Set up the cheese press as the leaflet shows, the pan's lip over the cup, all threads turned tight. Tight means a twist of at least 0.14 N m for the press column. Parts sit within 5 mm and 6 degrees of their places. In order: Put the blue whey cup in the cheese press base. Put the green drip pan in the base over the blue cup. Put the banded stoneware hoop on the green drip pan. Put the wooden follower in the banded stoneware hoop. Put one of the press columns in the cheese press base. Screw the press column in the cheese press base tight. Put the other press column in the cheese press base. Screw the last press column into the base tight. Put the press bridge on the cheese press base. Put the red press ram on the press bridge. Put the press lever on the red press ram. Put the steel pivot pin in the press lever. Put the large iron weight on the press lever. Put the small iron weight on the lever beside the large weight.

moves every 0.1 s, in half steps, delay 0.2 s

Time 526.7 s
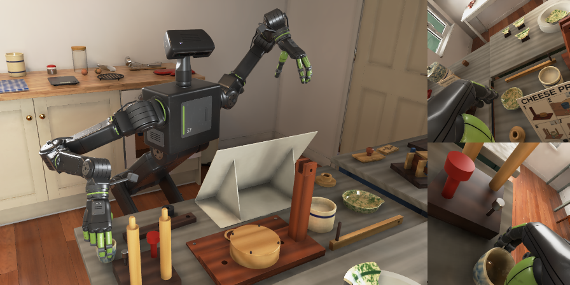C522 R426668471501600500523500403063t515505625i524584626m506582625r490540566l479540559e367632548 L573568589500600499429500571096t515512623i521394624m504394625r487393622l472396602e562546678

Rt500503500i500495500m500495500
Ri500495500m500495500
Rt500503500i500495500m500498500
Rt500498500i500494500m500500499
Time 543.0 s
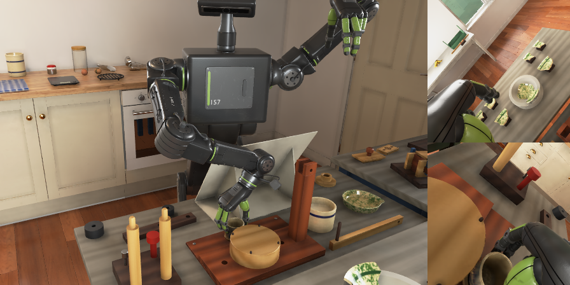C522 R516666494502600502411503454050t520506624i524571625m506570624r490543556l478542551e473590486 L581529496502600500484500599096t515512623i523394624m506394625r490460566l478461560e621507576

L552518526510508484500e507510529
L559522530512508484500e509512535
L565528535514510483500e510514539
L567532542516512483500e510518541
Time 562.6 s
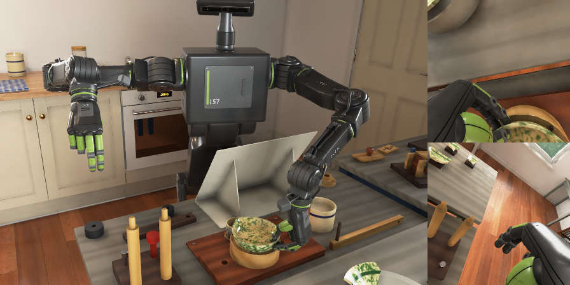C522 R428594460500600500529500404072t515503625i524590626m506590625r490540566l479539560e379563544 L545656459450576541438435544001t515463625i524448625m505446625r490457556l478458551e599572505

Lt501496499i500502500m500501500
Lt500502500i500498500m500498500
Lt500503500i500496500m500496500
Lt500505500i501491500m500493500r500501501l500500501
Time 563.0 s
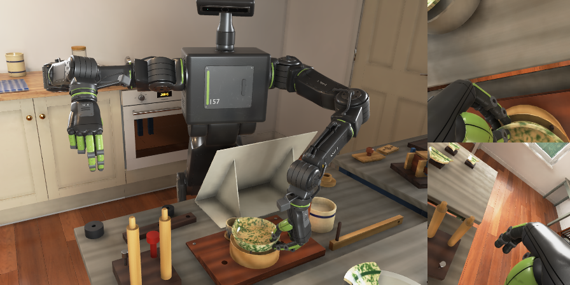C522 R428594460500600500529500404072t515503625i524590626m506590625r490540566l479539560e379563544 L545656459451577541437436544002t515464625i524447626m506446625r490457556l478458551e599572505

Lt500511499i500484500m500489500r500502503l500501504
L502498501t500508499i499489499r500503504l501503504
Lm501495500r500501506l500501504
Lt500501500r500501504l500500502
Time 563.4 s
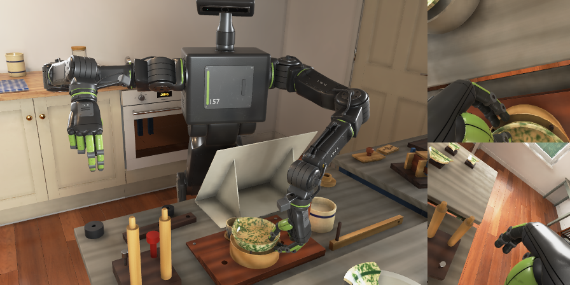C522 R428594460500600500529500404072t515503625i524590626m506590625r490540566l479539560e379563544 L544656459450576541438436544017t515470625i525438626m506438625r490458557l478459552e599572505

Lt500499500l500500502
Lr500500502
Li500501501r500500502l500500502
Lr500500502
Lr500500502l501500502
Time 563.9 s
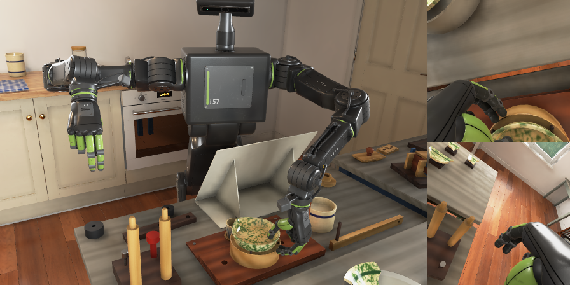C522 R428594460500600500529500404072t515503625i524590626m506590625r490540566l479539560e379563544 L545656459450576541438436544026t515474624i523432625m506433625r490460563l478460557e599572505

hold
hold
L504494501
L510488497
L519478492500504500500
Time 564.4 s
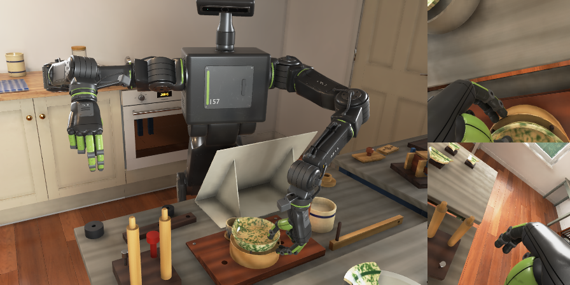C522 R428594460500600500529500404072t515503625i524590626m506590625r490540566l479539560e379563544 L545656459450576541438436544025t515474624i523433626m506433625r490460566l479460559e599572505

L537470491498510499500
L556466493495518497500
L578464501495528497500
L591464510493536496500e551470528
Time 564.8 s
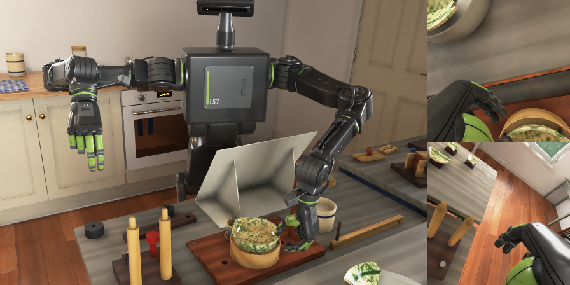C522 R428594460500600500529500404072t515503625i524590626m506590625r490540566l479539560e379563544 L553650457455578544440437550025t515474624i523433626m506433625r490460566l479460559e603569507

L596468519493542496500
L593470530491546497500
L578472549490548495500
L559474570491548497500
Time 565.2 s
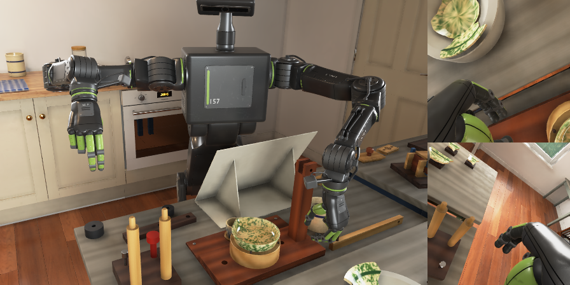C522 R428594460500600500530500404072t515503625i524590626m506590625r490540566l479539560e379563544 L571644460469581550454441566025t515474624i523433626m506433625r490460566l479460559e612564513

L541476592491546497500e563478571
L528476606489546499500e563480581
L519476611490546501500e559486589
L519484609490546501500e551492591
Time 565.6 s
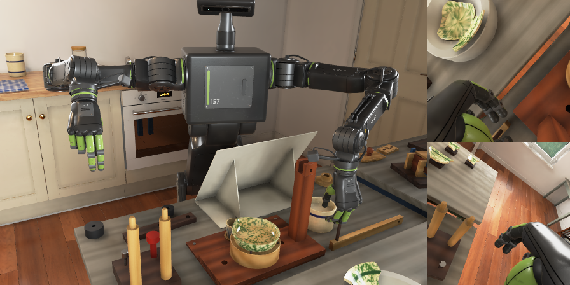C522 R428594460500600500529500404072t515503625i524590626m506590625r490540566l479539560e379563544 L583639477490585551480448583025t515474624i523433626m506433625r490460566l479460559e627559527

L514502594490546501500e540506582
L510522574492544502500e529518567
L507540550494536502500e517522541
L504544526496526501500e507514515
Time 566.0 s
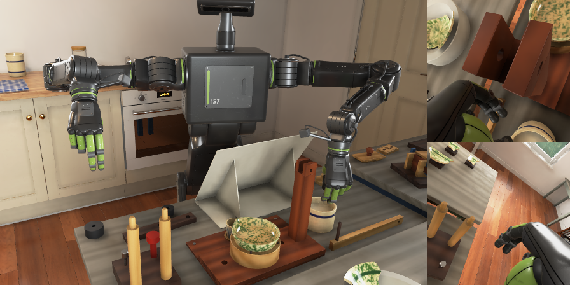C522 R428594460500600500529500404072t515503625i524590626m506590625r490540566l479539560e379563544 L587638498507589545511455589025t515474624i523433626m506433625r490460566l479460559e639558547

L502538512499516502500
L501526504499508502500
L501512502
hold
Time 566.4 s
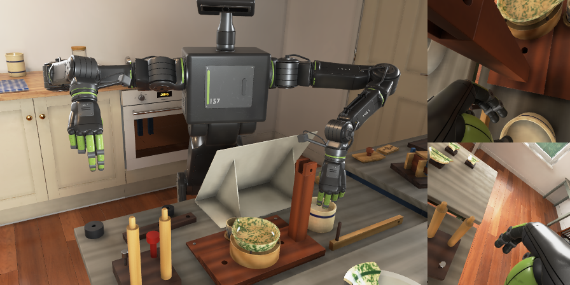C522 R428594460500600500529500404072t515503625i524590626m506590625r490540566l479539560e379563544 L588647503513590541527457586025t515474624i523433626m506433625r490460566l479460559e641561552

hold
hold
L501508502
L501518502499500498500
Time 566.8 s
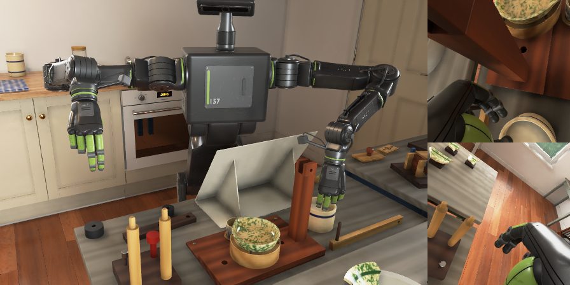C522 R428594460500600500529500404072t515503625i524590626m506590625r490540566l479539560e379563544 L588648503513591540528458586025t515474624i523433626m506433625r490460566l479460559e641562552

L501532502
L501542502
L501544502
L501540502500500500500
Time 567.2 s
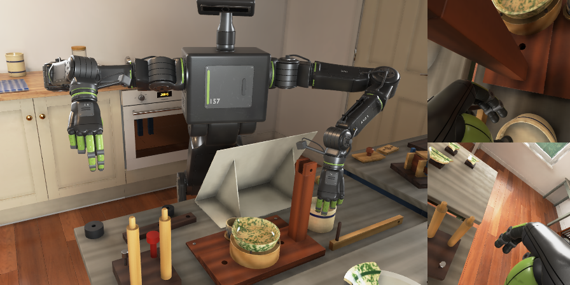C522 R428594460500600500529500404072t515503625i524590626m506590625r490540566l479539560e379563544 L588653503514590540527457586025t515474624i523433626m506433625r490460566l479460559e640564550

L501530502
L501518502
L501508502
hold
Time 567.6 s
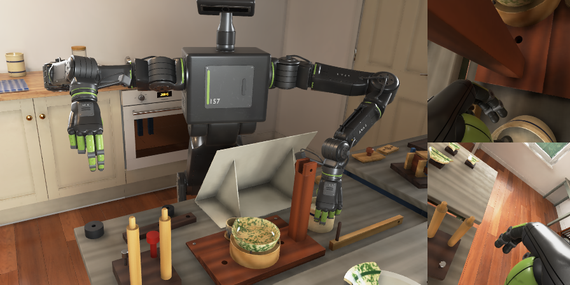C522 R428594460500600500529500404072t515503625i524590626m506590625r490540566l479539560e379563544 L588661503514590541527457586025t515474624i523433626m506433625r490460566l479460559e639568547

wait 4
L501498504
hold
hold
hold
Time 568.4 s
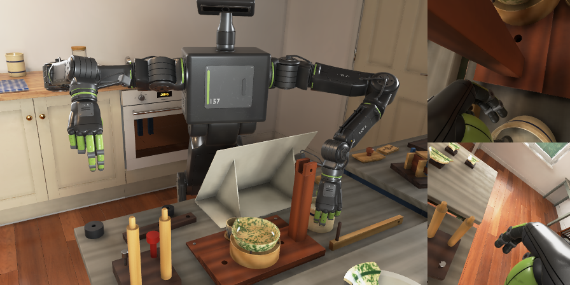C522 R428594460500600500529500404072t515503625i524590626m506590625r490540566l479539560e379563544 L588662503514590540527457586025t515474624i523433626m506433625r490460566l479460559e639568547

Lt500496500i500506499m500505500
hold
Lt500496500i500505500m500505500
Lt500497500i500504500m500505500
Lt500497500i500504500m500505500
Lt500497500i500505500m500505500
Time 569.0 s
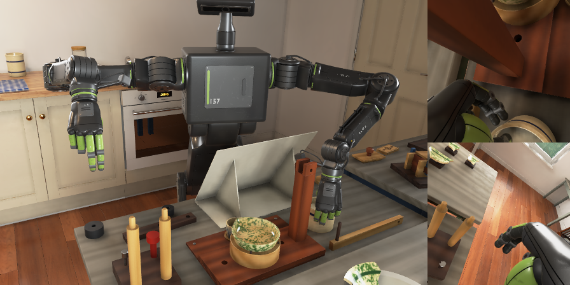C522 R428594460500600500529500404072t515503625i524590626m506590625r490540566l479539560e379563544 L588662503514590540527457586015t515469624i523439625m506438625r490460566l479460559e639568547

Lt500496500i500504500m500505500
L501498502t500496500i500499500m499500500
Lt500496501m500499500
Lt500498499i500503499m500503498
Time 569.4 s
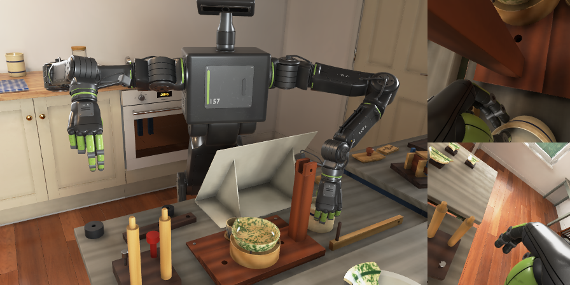C522 R428594460500600500529500404072t515503625i524590626m506590625r490540566l479539560e379563544 L588662503514590540527457586007t515465624i524443626m507443626r490460566l479460559e639568547

Lt501490496i499508498m500508497r500500498l500500499
Lt502483493i498511497m499511496r500500497l500500497
L501494502t502481492i498511496m499512495
L501486502r500500497l501500498
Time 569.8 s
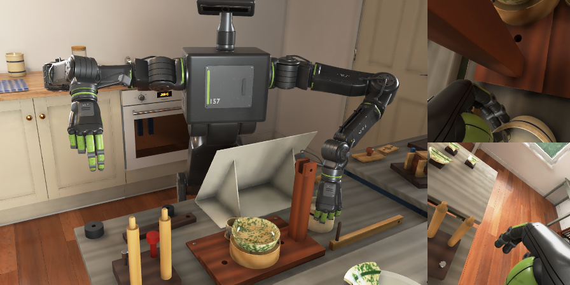C522 R428594460500600500529500404072t515503625i524590626m506590625r490540566l479539560e379563544 L588662503514590540527457586004t515464624i524444625m506444625r490460564l479460558e639568547

L501466502r500500497l501499498
L500440500l501499498
L500416500r500500497l500500498e509464516
Re501500498 L500392500l500500498e506456521
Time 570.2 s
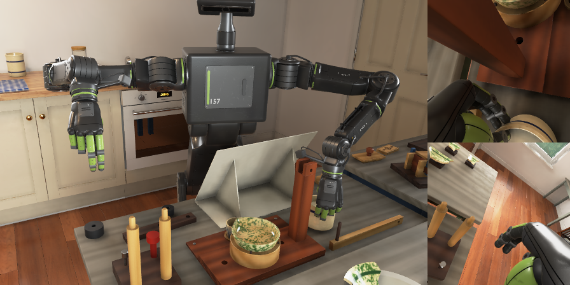C522 R428594460500600500530500404072t515503625i524590626m506590625r490540566l479539560e379563544 L589656503514591540527458587004t515464624i524445625m507444626r490460561l479460555e640566550

L498378501r500499497l500500498
L498374501
L500374500t502481493l500499498
L500374500r499499499
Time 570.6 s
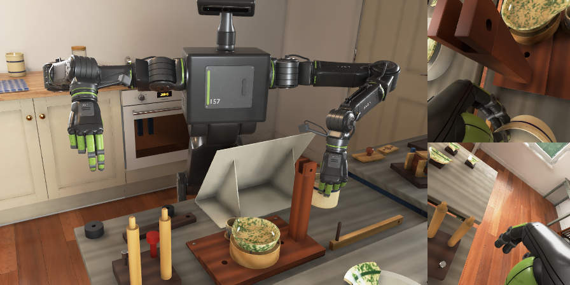C522 R428593460500600500529500404072t515503625i524590626m506590625r490540566l479539560e379563544 L588631503513591539527459587004t515464624i524445625m507444626r491459558l479460552e642558557

L492382502504502499500e496464499
L478396503e491458486
L456416505r500499499e483456465
L429438507e478454448
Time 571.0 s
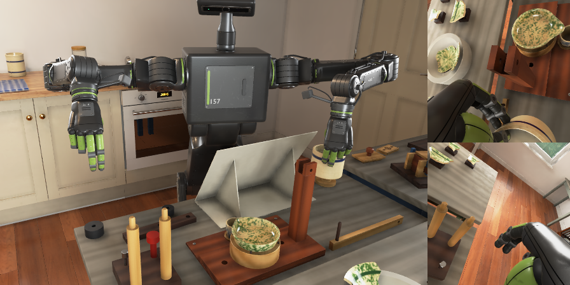C522 R428593460500600500529500404072t515503625i524590626m506590625r490540566l479539560e379563544 L587609503514591539528458587004t515464624i524445625m507444626r490458557l478459551e642553560

L407460510e466452429
L391476512e453452414
L385486512e440452407
L387494507e432456408
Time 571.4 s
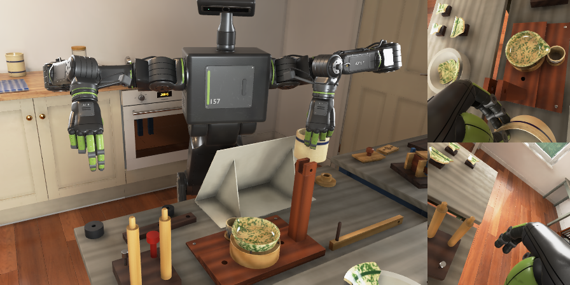C522 R428594460500600500529500404072t515503625i524590626m506590625r490540566l479539560e379563544 L570598505514591540528458586004t515464624i524445625m507444626r490458556l478459551e637543550

L401504493e426468414
L420518470e430488421
L439534445e438510429
L458550425e448524439
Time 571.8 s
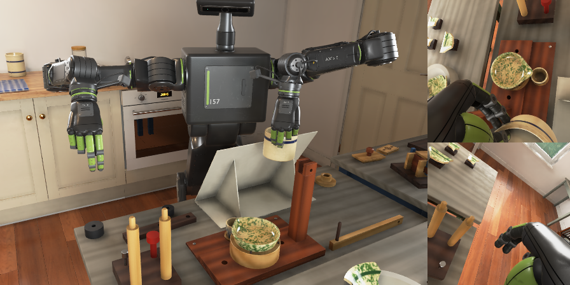C522 R428594460500600500529500404072t515503625i524590626m506590625r490540566l479539560e379563544 L545600502514591540528458586004t515464624i524445625m507444626r490458556l478459551e619534526

L467562412501500502500e451538444
L472564408501500502500e448544447
L472564408t503481493m499512494r500499499e447546451
L472564408e442550453
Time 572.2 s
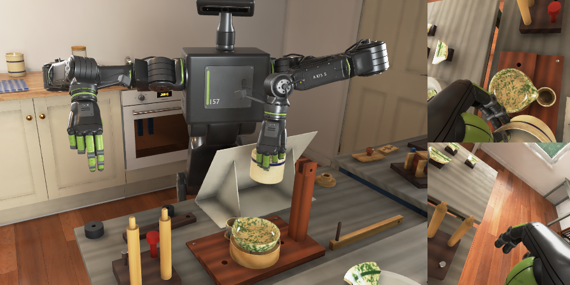C522 R428594460500600500529500404072t515503625i524590626m506590625r490540566l479539560e379563544 L537612487514591540528458586004t515464624i524445625m507444626r490458556l478459551e610539515

L473560412e442548459
L477554419e444546467
L485542436501498502500e453540475
L491528457
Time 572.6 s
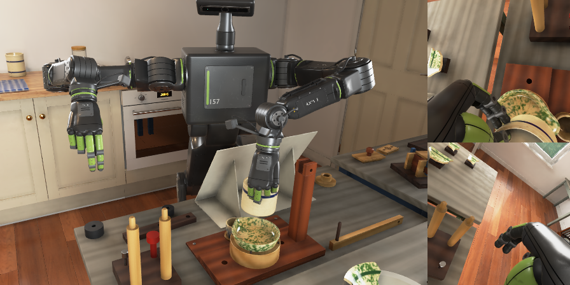C522 R428594460500600500529500404072t515503625i524590626m506590625r490540566l479539560e379563544 L530626467514591540528458586004t516464624i524445625m508444626r490457556l478459551e598549505

L499512477500500500500
L504502493
L504494499
Lm498513493
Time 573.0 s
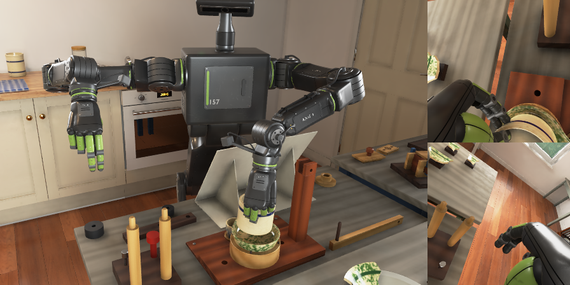C522 R428594460500600500529500404072t515503625i524590626m506590625r490540566l479539560e379564544 L527632459513591540528458586004t516464624i524445625m508444626r490457556l478459551e591556501

hold
hold
hold
L503494503504500499500
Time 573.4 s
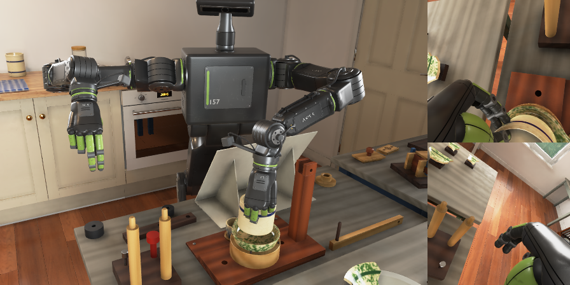C522 R428594460500600500529500404072t515503625i524590626m506590625r490540566l479539560e379564544 L528632458513591540528458586004t516464624i524445625m508444626r490457556l478459551e591556501

hold
hold
hold
hold
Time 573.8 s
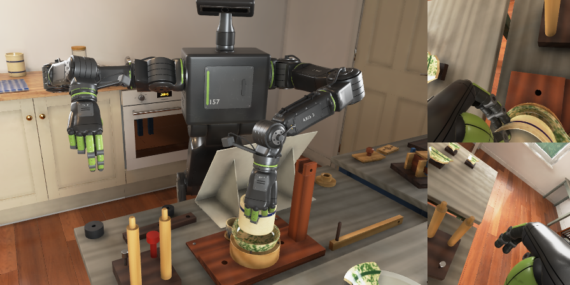C522 R428594460500600500529500404072t515503625i524590626m506590625r490540566l479539560e379564544 L528632458513590541528457586004t516464624i524445625m508444626r490457556l478459551e590556501

L501498502
L502502501
L503504503503500497500
L503504503
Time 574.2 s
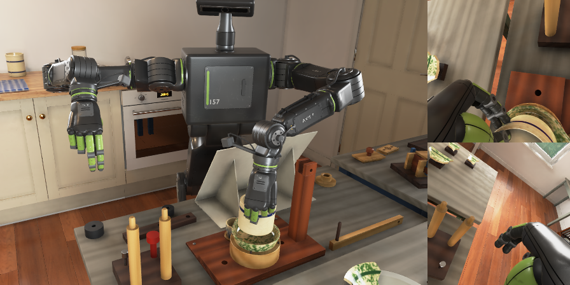C522 R428594460500600500529500404072t515503625i524590626m506590625r490540566l479539560e379564544 L528633458513590541528457586004t516464624i524445625m508444626r490457556l478459551e590556501

L501504502
L502506501
L502504501504500499500
L502504501
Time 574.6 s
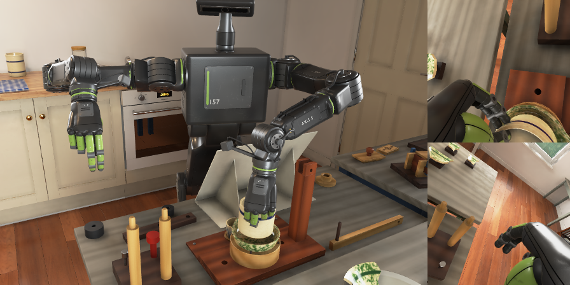C522 R428594460500600500529500404072t515503625i524590626m506590625r490540566l479539560e379564544 L528635458514590541527456586004t516464624i524445625m508444626r490457556l478459551e589557501

L501504502503500497500
L501504502
L501504502
L502504501
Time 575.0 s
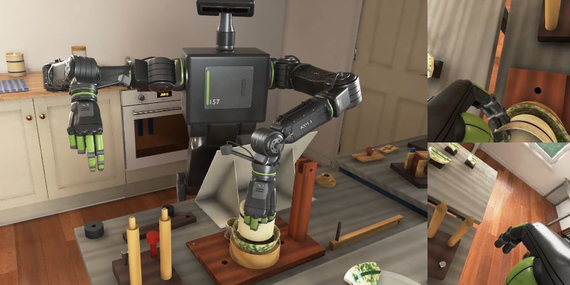C522 R428594460500600500529500404072t515503625i524590626m506590625r490540566l479539560e379564544 L528637458515589542527455585004t516464624i524445625m508444626r490457556l478459551e589559501

L502504501
L502504501
L501504502504500499500
L501504502
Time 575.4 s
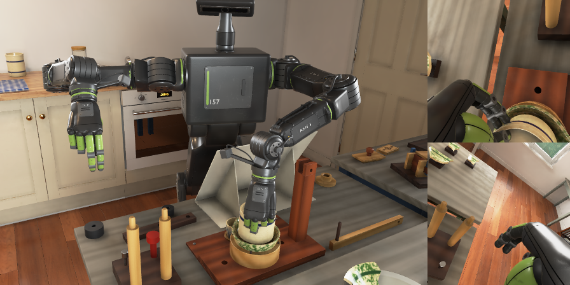C522 R428594460500600500529500404072t515503625i524590626m506590625r490540566l479539560e379564544 L528640458515589542527455585004t516464624i524445625m508444626r490457556l478459551e588560500

L501504504
L503504503t502482493i498508497m498514492
L502504501
L502500501
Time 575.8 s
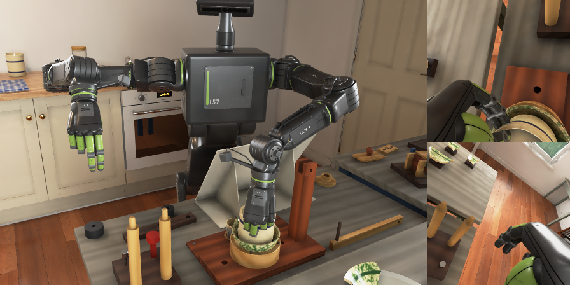C522 R428594460500600500529500404072t515503625i524590626m506590625r490540566l479539560e379564544 L528642458516589543527454585004t516464624i524445625m508444626r490457556l478459551e587562500

L501494502
hold
L502494501
hold
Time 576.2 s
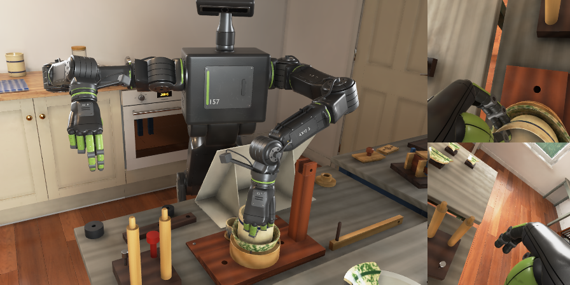C522 R428594460500600500529500404072t515503625i524590626m506590625r490540566l479539560e379563544 L528642458516589543527454585004t517465624i524446625m509445625r490457556l478459551e587562500

hold
hold
L501498504498500501500t501485495i498506498m497511495
Lt500494498i499502499m498504498
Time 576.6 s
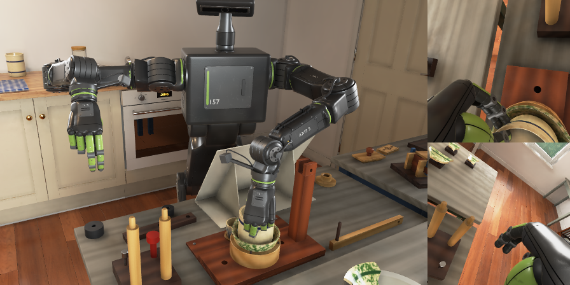C522 R428594460500600500529500404072t515503625i524590626m506590625r490540566l479539560e379563544 L528642458516589543527454585004t517465624i524446625m509445625r490457556l478459551e587562500

Lt500501500i500499500m500499500
Lt501503500i501497500m501496500
Lt501504500i501495500m502494500
Lt500515500i501483500m501483501r500501502l500502502
